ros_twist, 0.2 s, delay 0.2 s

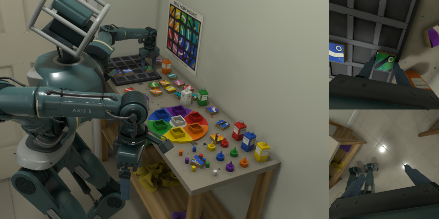R 361 -411 300, 0 0 -100, 0 -100 0, 110. L 159 783 34, -1 1 -100, 81 59 0, 53. Base. Camera 513 -1056 923, -11 84 -53, 98 17 7

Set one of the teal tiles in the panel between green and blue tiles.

right_twist: {linear: {x: 0.000, y: 0.000, z: 0.000}, angular: {x: 0.00, y: 0.00, z: 0.00}}
right_gripper: {position: 0.110}
left_twist: {linear: {x: 0.065, y: -0.117, z: 0.075}, angular: {x: 0.00, y: 0.00, z: 0.07}}
left_gripper: {position: 0.058}
cmd_vel: {linear: {x: 0.000, y: 0.000}, angular: {z: 0.00}}
